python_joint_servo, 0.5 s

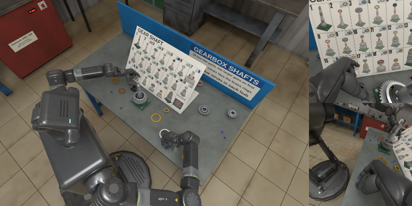R joints 55 36 -75 85 104 -74 -55, 360 -105 825, -34 -6 -94, -16 99 0, 1, tips 15 34 125, 16 57 126, 7 44 66, -10 41 59, -22 41 54. L joints -2 65 -11 105 51 -38 60, 459 385 875, 22 -46 -86, -91 -42 0, 63, tips 15 6 125, 15 -100 126, 6 -44 74, -10 -41 66, -22 -39 60. Torso joints 338. Base. Camera 124 -353 1924, 28 42 -86, 82 -57 -1
right.servo_j([0.961, 0.630, -1.306, 1.479, 1.815, -1.297, -0.959])
right.gripper.move(0.001)
right.move_thumb(0.015, 0.034, 0.125)
right.move_index(0.016, 0.057, 0.126)
right.move_middle(0.007, 0.044, 0.066)
right.move_ring(-0.010, 0.041, 0.059)
right.move_little(-0.022, 0.041, 0.054)
left.servo_j([-0.037, 1.138, -0.192, 1.838, 0.883, -0.671, 1.049])
left.gripper.move(0.063)
left.move_thumb(0.015, 0.006, 0.125)
left.move_index(0.015, -0.100, 0.126)
left.move_middle(0.006, -0.044, 0.074)
left.move_ring(-0.010, -0.041, 0.066)
left.move_little(-0.022, -0.039, 0.060)
torso.move(0.338)
base.move(0.000, 0.000, 0.000)

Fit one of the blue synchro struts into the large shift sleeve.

right.servo_j([0.983, 0.532, -1.308, 1.603, 1.588, -1.003, -0.327])
right.gripper.move(0.000)
right.move_thumb(0.015, 0.043, 0.123)
right.move_index(0.017, 0.049, 0.124)
right.move_middle(0.006, 0.044, 0.066)
right.move_ring(-0.011, 0.041, 0.059)
right.move_little(-0.021, 0.040, 0.053)
left.servo_j([-0.038, 1.139, -0.191, 1.839, 0.884, -0.671, 1.049])
left.gripper.move(0.062)
left.move_thumb(0.015, 0.005, 0.125)
left.move_middle(0.006, -0.044, 0.075)
left.move_little(-0.021, -0.039, 0.060)
